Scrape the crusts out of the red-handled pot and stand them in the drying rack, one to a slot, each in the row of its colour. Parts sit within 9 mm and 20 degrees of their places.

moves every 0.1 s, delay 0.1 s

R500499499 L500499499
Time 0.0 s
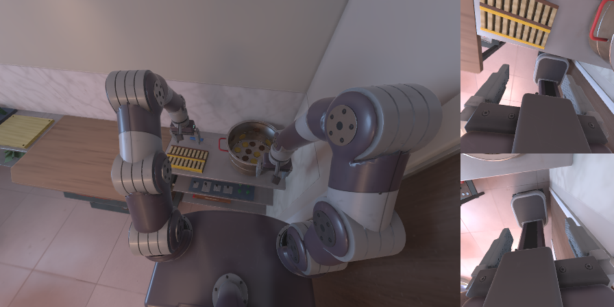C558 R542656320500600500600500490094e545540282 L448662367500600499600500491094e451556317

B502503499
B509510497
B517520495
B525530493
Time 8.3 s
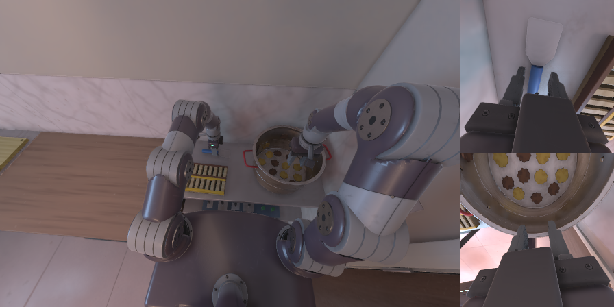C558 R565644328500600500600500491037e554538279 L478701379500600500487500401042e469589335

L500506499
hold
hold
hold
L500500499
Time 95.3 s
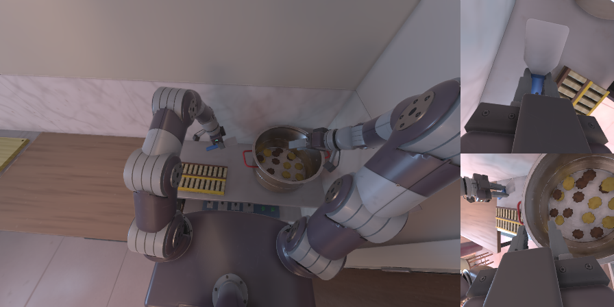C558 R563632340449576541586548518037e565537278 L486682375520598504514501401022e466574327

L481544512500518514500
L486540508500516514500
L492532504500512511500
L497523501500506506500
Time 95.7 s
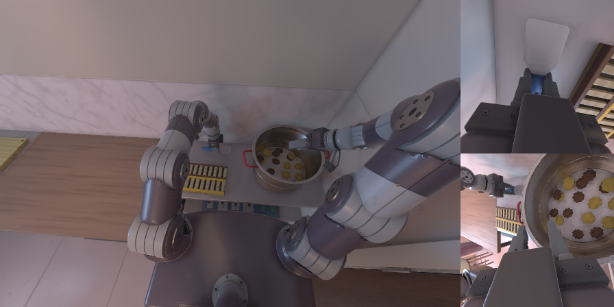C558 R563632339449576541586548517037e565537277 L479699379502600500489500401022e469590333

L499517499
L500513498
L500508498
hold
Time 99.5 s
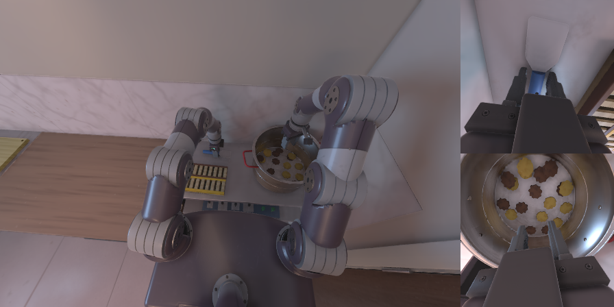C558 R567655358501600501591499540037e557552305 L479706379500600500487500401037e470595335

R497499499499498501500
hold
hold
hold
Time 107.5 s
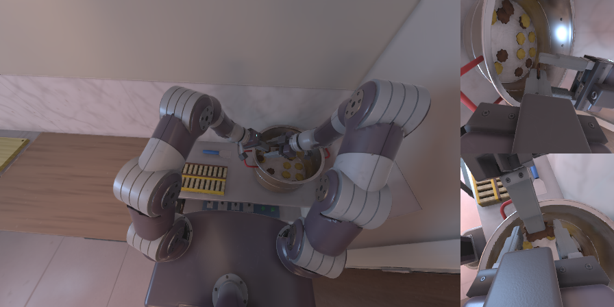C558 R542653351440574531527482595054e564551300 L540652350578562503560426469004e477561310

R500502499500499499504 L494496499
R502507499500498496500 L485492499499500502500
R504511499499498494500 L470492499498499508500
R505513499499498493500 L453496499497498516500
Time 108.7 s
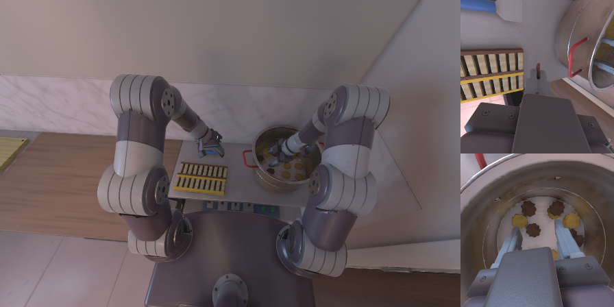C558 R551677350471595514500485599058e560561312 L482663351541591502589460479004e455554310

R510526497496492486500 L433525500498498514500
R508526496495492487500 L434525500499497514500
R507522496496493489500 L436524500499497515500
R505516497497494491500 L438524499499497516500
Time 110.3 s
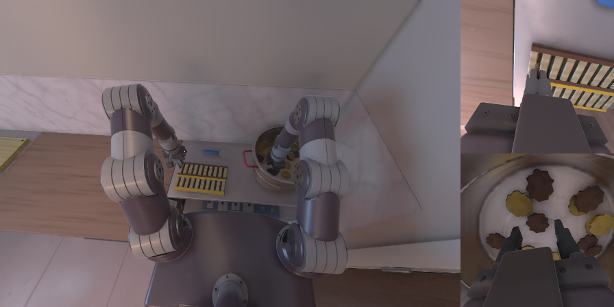C558 R556700349499600500478500598058e553578324 L436688350500600500599500489004e441568321

R500513499 L500517499
R500508499 L500512498
R500503499
hold
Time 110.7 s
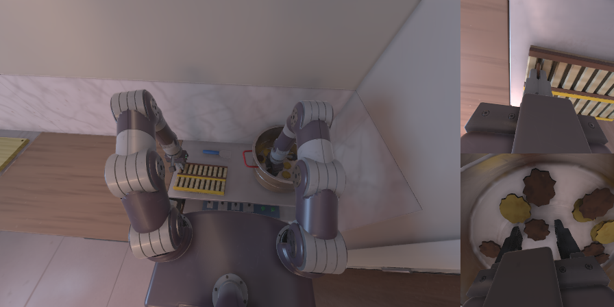C558 R556705349499600500478500598058e553581326 L436695349500600500599500489004e441573324

hold
R500499499500500500483 L500499500500500501510
L500499500500500501509
hold
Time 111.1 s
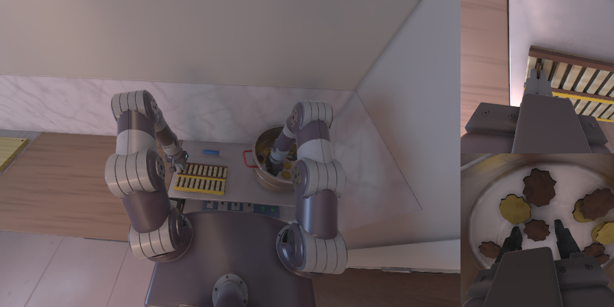C558 R556705349500600500478500598045e553581326 L436695350500600500599500489014e441573324

hold
hold
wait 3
L501499499
R501499499
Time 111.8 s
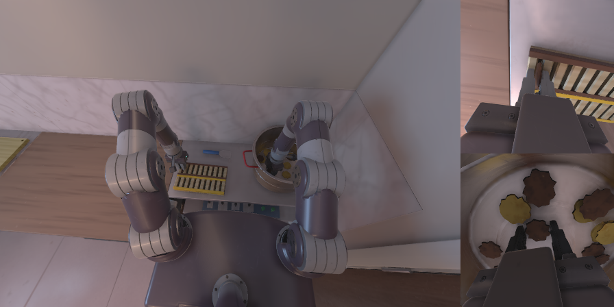C558 R556705349500600500478500598044e554581326 L436695350500600500599500489013e441572324

hold
hold
hold
hold
R500493499501500501500 L501488499500500499500
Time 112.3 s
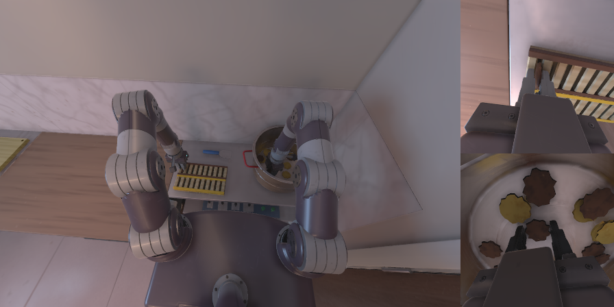C558 R556705349500600500478500598044e554581326 L436695350500600500599500489013e441572324

R499485500502501502500 L503476499500501497500
R497477500503503505500 L513465500501503490500
R495473500503505508500 L527459502501505483519
R494469500504507511500 L546464504501505481500
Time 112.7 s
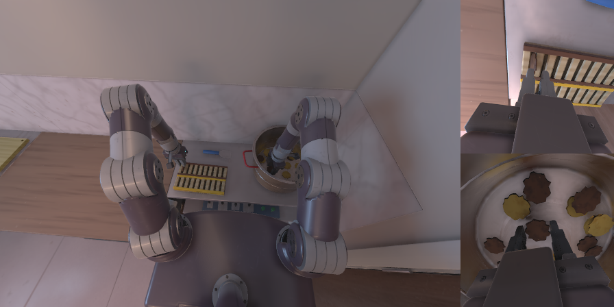C558 R555696349493600504483495598044e556574322 L442681350513599500598487485018e441563317

R492466501505508513500 L562473504502505482500
R491463502505508514500 L569479503502504483500
R489462502505508515500e510475482 L569480502501503485500e512498497
R487461501504509517500 L568480500501502486500
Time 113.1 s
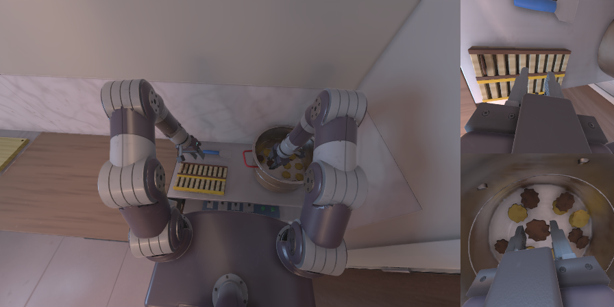C558 R551681350474596514497485599044e559563313 L469672352536593501591465479032e450559314

R487461501504510518500 L567479499502502487500
R488462500504509518500 L567477498502502487500
R489463500503508518500 L567475499502502488500
R490466501503507517500 L566474498501502487500
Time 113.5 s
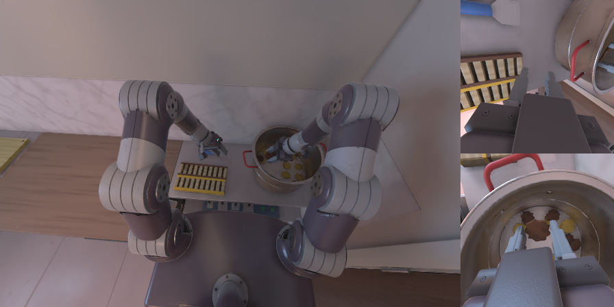C558 R546665351454585525515480597044e563555305 L498663352551586502583451475032e462557311

R491471500502506515500 L565474498501502486500
R492477499501505512500 L565474498502502485500
R494483500501504509500e502498495 L563474497503502484500e521500499
R496491499 L552481497503502483500
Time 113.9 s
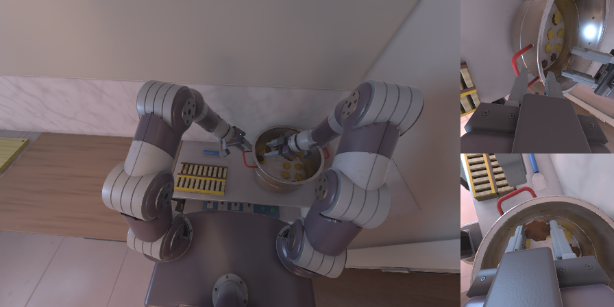C558 R542655352442575531526481595044e564552300 L525652351568574502571436471032e471556308

R498496499500500502500 L540490498502501484500
R499499499 L528500500501501489500
L518508500500500495492
L509507499
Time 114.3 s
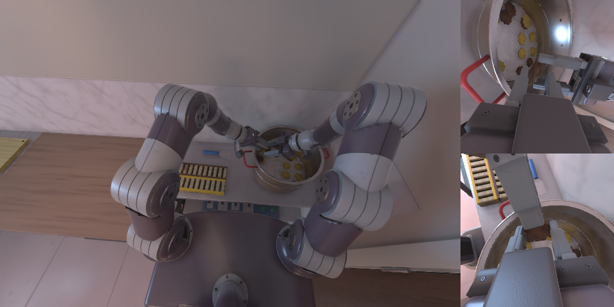C558 R542654352440574531527482595044e565552300 L539651351578562502560426469032e476561310

hold
hold
hold
hold
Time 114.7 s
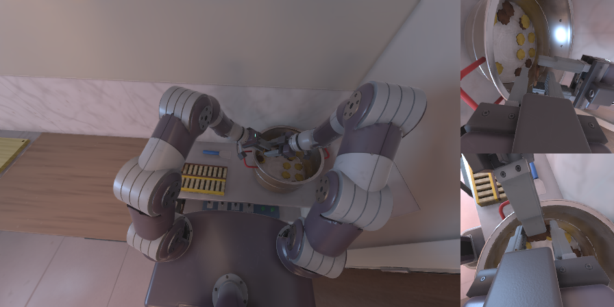C558 R542654352440574531527482595044e565552300 L539652351578562503560426470024e476562311

L500499499500500500476
hold
hold
hold
L499499499
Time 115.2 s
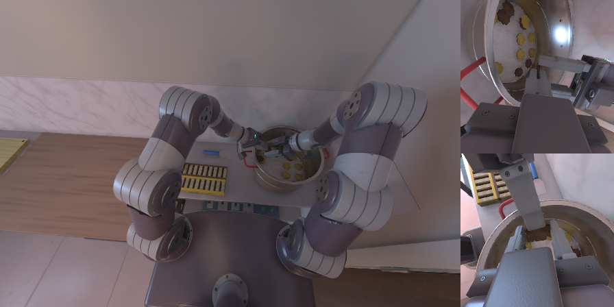C558 R542654351440574531527482595044e565552300 L539652351578562503560426470004e476561311

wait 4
R498500499
L499499499
R498500499
hold
hold
R498500499500500500510
hold
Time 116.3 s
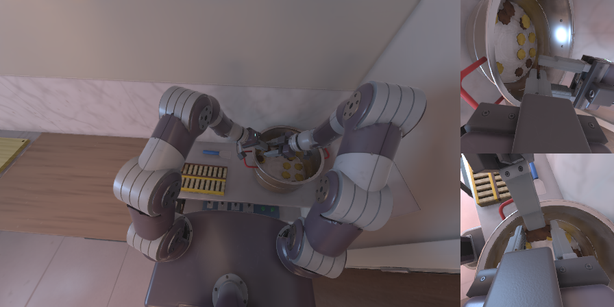C558 R542654351440574531527482595046e564552300 L539652351578562503560426470004e476562311

hold
hold
R502501498500499498500 L494497499500500501500
R506505498501497496500 L486493498500500503500
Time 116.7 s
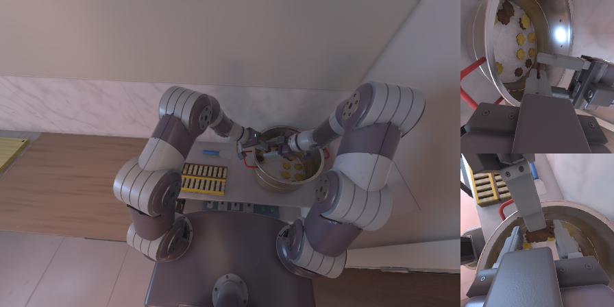C558 R542655351440574531527482595055e564552300 L539652351578562503560426470004e476561310

R510510497501496493503 L474493498499499508500
R513514497501494491500 L460498498497498516500
R516518496501492489500 L449504499497498520500
R519521496501491486500 L441512499497498520500
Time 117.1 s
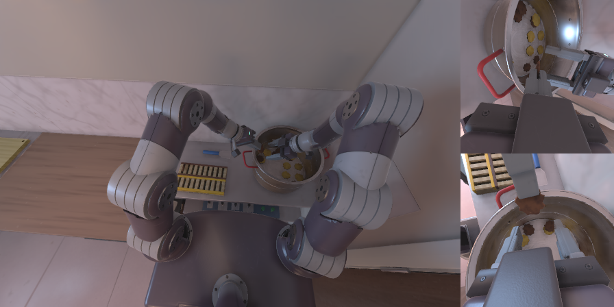C558 R547660351446580528517478596058e566554303 L526650351567574503572436472004e470554307

R522524496500489485500 L437519499497497519500
R524526495500488484500 L436523499497497517500
R525527494499487483500 L437524499498498515500
R525527494499487483500 L437524498498498514500
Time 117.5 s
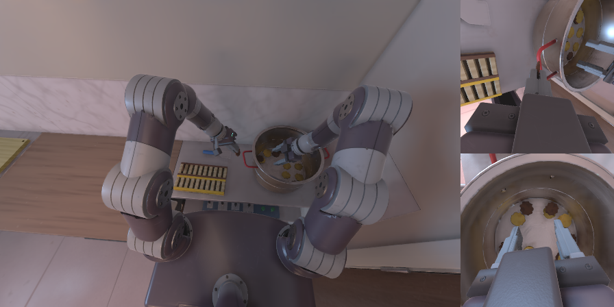C558 R557671348461590520495477597058e567559307 L500658351547588502586454477004e462553309

R525527494498487484500 L437525497498497514500
R526527494498486484500 L438525497499497514500
R525526495497486485500 L438524497499497514500
R522525495496487486500 L438523497499497514500
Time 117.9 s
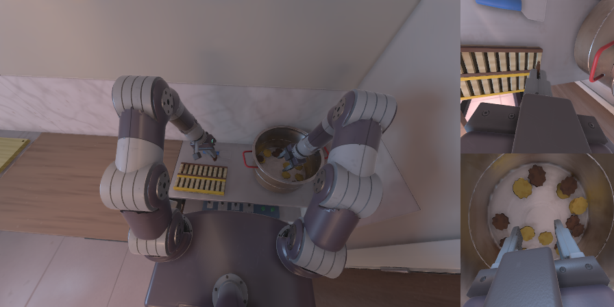C558 R568683346480597510471484594058e569566312 L473669351530595501594471482004e454556312

R518523495497488488500 L439523496499497514500
R513520495497490490500 L442522496499497514500
R509515496497492491500 L453519496499497514500
R506512497498494493500 L469514497499497513500
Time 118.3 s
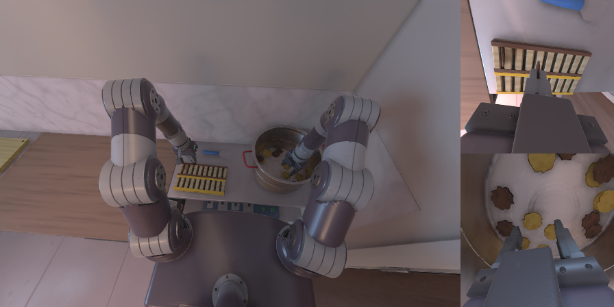C558 R576693344494600502453495588058e569572317 L448679350511599500598489486004e446561317

R503508497499496496500 L484508498500497510500
R502503498
hold
hold
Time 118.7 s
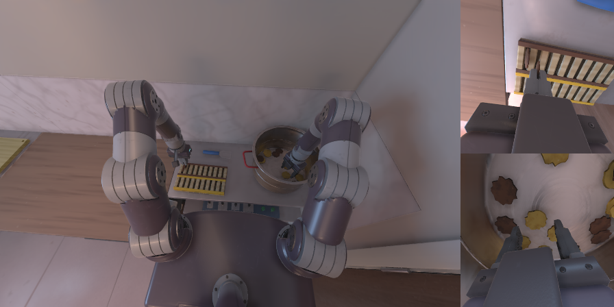C558 R577696344499600501449499586058e568574319 L442682349500600500599500490004e446562318

hold
hold
hold
R501499500 L500500499
hold
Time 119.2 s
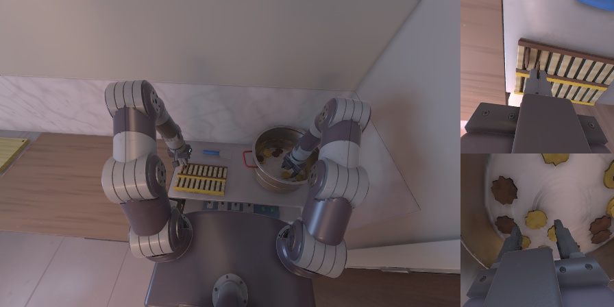C558 R577696344499600501449499586058e568574319 L442682349500600500599500489004e446562318

hold
hold
R500506498 L500508500e500509501
R499513498 L500516500500501500500
R499516498 L500520499
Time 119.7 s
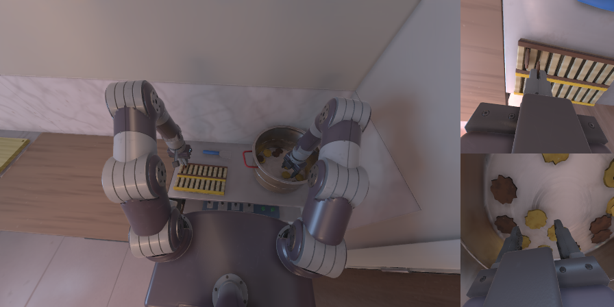C558 R577696344499600501449499586058e569575319 L442683349500600500599500489004e446564319

R500515499 L499519499
R500514499 L500518499
R500511499500500499500 L500515499
R500506499 L500508499
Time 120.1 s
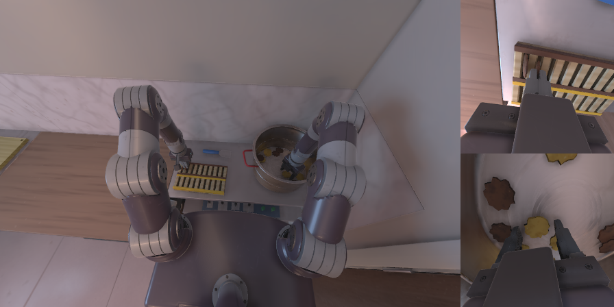C558 R577703344499600500449499586058e569580321 L442691349500600500599500489004e446570323

R500501499500500500500
L500501499
R500500500500500500483 L500501499500500500510
hold
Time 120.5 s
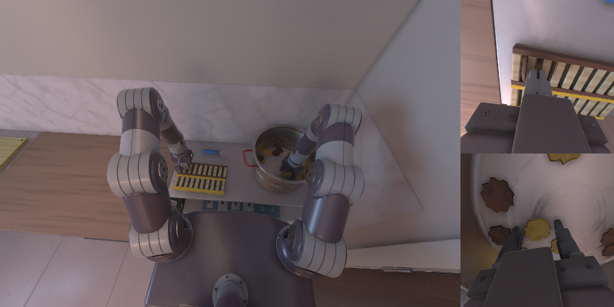C558 R577704344500600500449500586053e569581322 L442692350500600500599500489012e446570324

hold
hold
hold
hold
R498492500501501502500 L505491499500501497500
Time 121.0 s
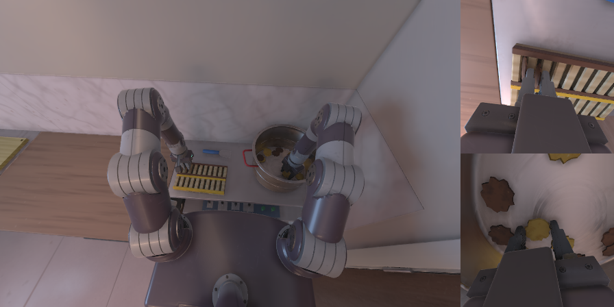C558 R577704344500600500449500586045e569580322 L442693349500600500599500489014e446570324

R495484500502503504500 L512484499500501493500
R490476501503507507500 L525479499501502488500
R485471502504510510500 L539476499501504483518
R480468504504512512500 L551474500501504482500
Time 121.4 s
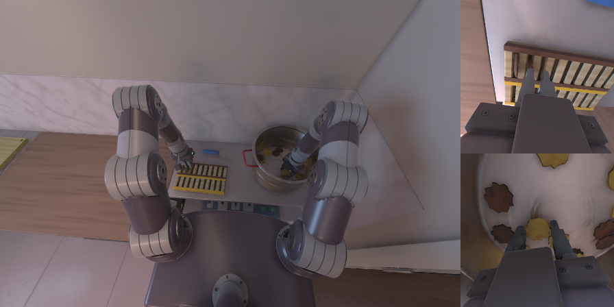C558 R574696344493600504456493589045e569573317 L450686349513599500598487486014e447565319

R475466505504513514500 L557473502502503484500
R472464505503514515500 L560473501502503485500
R472463505503515516500 L560473500501503486500
R471462504502515517500 L559472500501502487500
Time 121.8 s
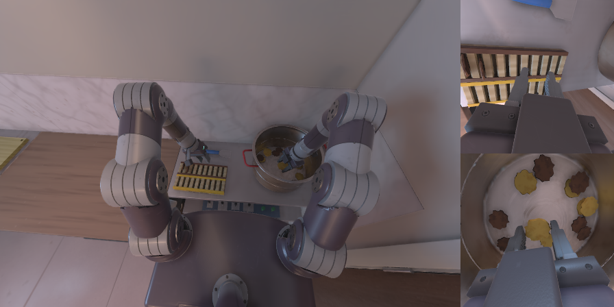C558 R563682347475596513477481596045e567562310 L475675350535594501592466481032e455560314

R471462504502515519500 L559472500501502487500
R473462503501514519500 L559471500502502487500
R474462503500514519500 L559470500502502487500
R475464503499513519500 L558470500502503486500
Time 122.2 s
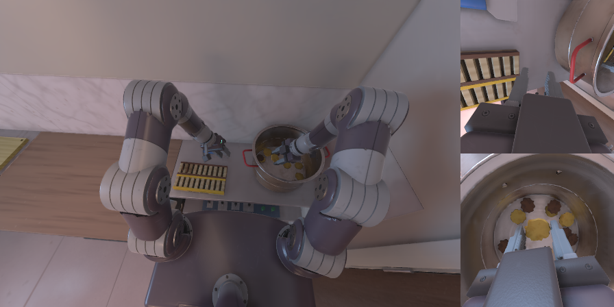C558 R551665349456587523505476597045e565555302 L500663350551586502584451478032e464556309

R478468504499512517500 L557470500502503485500
R482475503499509513500 L557470500503503484500
R487483501499505510500 L555473499503502483500
R493491500 L544483500503502484500
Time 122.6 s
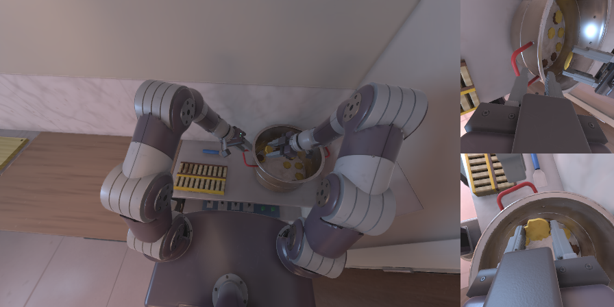C558 R543654351442576530525481595045e564551298 L525651350568574503571436472032e471556306

R498497500500501502500 L531494500502502487500
L521503500501501492500
L515508500501500496492
L508506498
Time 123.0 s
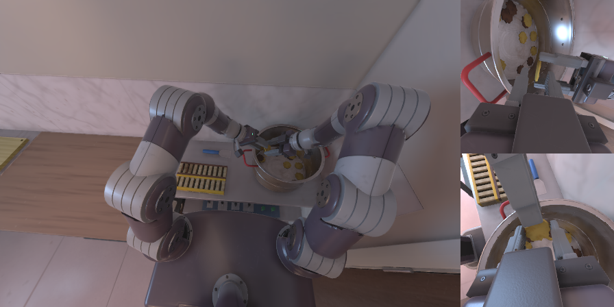C558 R542652351440574531527482595045e564551298 L538649351578563503560426469027e475561308

L502501498500500500476
hold
hold
hold
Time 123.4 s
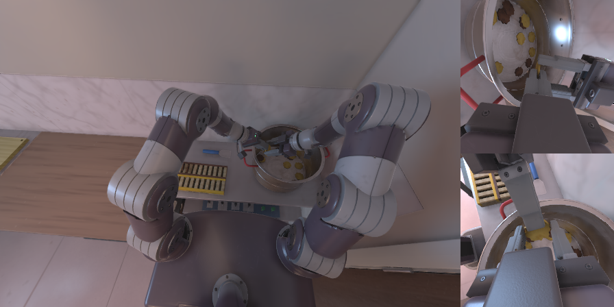C558 R542652351440574531527482595046e564551298 L539650351578562503560426470004e475561309

R499499499
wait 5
R498499498
hold
L499499499
hold
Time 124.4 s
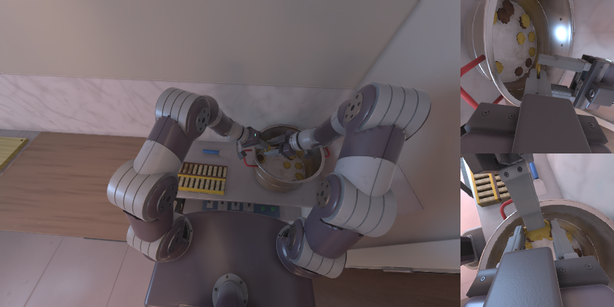C558 R542652351440574531527482595047e564551298 L539650350578562503560426470004e475561308

R499499499500500500510
hold
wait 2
R500500499 L498499499
R503504500498501499500 L491495498500500501500
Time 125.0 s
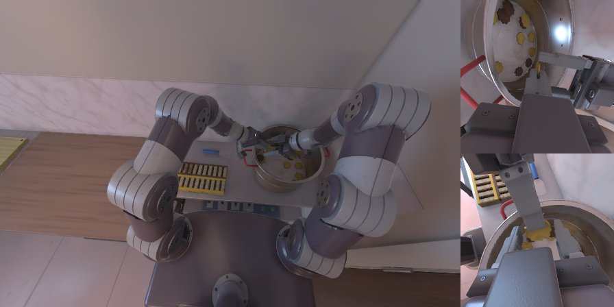C558 R542652351440574531527482595057e564551298 L539650351578562503560426469004e475561309

R507508501495504498500 L482492497499500504500
R511511501493506497500 L468495496498499511500
R514515502492507496500 L455500493497498517500
R517519503490509495500 L445507490497498518500
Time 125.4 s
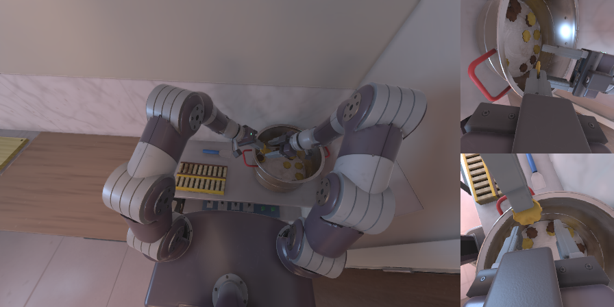C558 R546656352444578529533489594057e565553301 L529648349571570503568432472004e470554305

R520522504489511493500 L440514489497498517500
R522524504488513492500 L439518488498498516500
R523526504488514492500 L440520487498498514500
R524526504488515492500 L440521487498498513500
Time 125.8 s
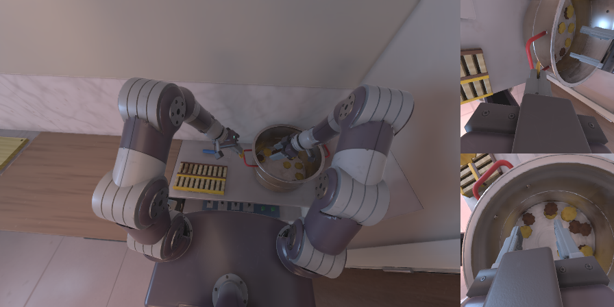C558 R555667354456587523548501588057e567559307 L504654345553585502583449476004e462551302

R524526504489515491500 L440521487498498513500
R525526505489515490500e501508508 L440521486498498513500e482499505
R525525505489515490500e502518517 L440521486498498512500e482501506
R525525505490515490500e502510510 L440520487499498512500e480503506
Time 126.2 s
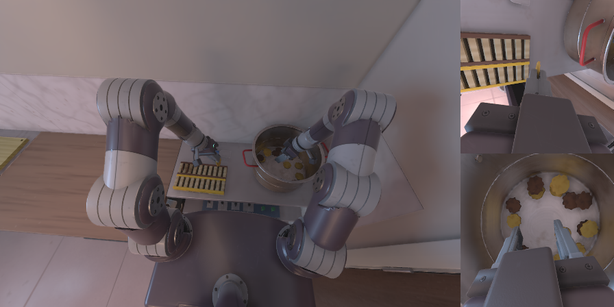C558 R566679356472595515567508574057e569566313 L478664340538593501591463480003e454551303

R524524504491515490500 L440520487499498512500
R521521503492515490500 L440520486499497513500
R518517503494514490500 L441520486499497513500
R514514502495512490500 L444519487499497514500
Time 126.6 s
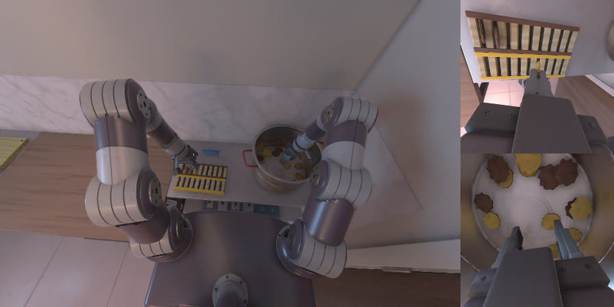C558 R576689357488599506582507556057e570574319 L453673335522597501596478484003e444554305

R511512501495511492500 L450518488498497515500
R507508500497508494500 L464514491499497514500
R504505499498506495500 L478510495500498511500
R502502499 L490505497500499506500
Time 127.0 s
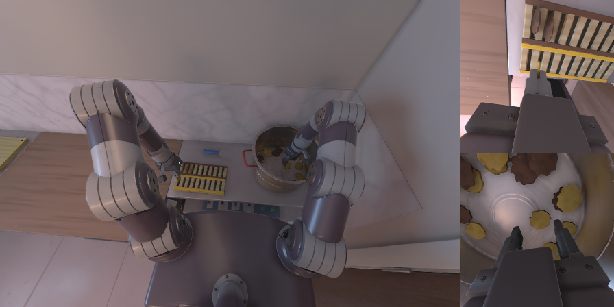C558 R580694358499600501590501544057e569578321 L435680331504600500599496488003e439556309

R501500499
L500500499500500501500
hold
hold
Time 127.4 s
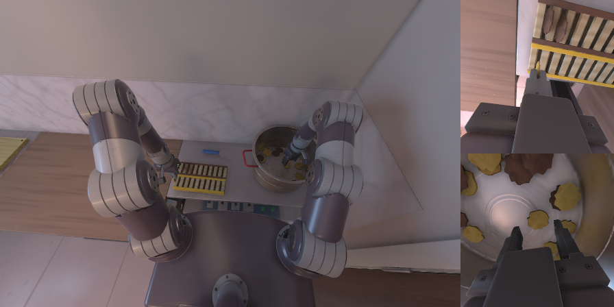C558 R580694358500600500591500542057e568578322 L433681331500600500599500488003e439557310

L500499499
hold
R500503498 L500504499
R500510498 L500512499
R500515498 L501518500
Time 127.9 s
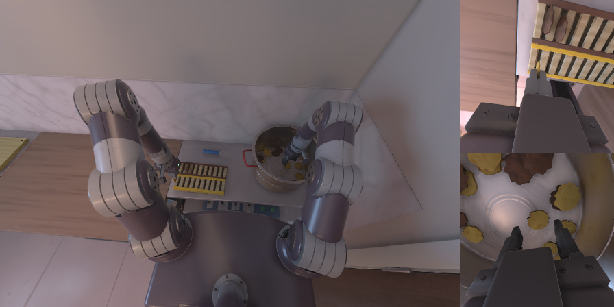C558 R580696358500600500591500542057e569580322 L433682331500600500599500488003e439559312

R500516498 L501520500
R500515498 L500519500
R500512499 L500516500
R500508498 L500511498
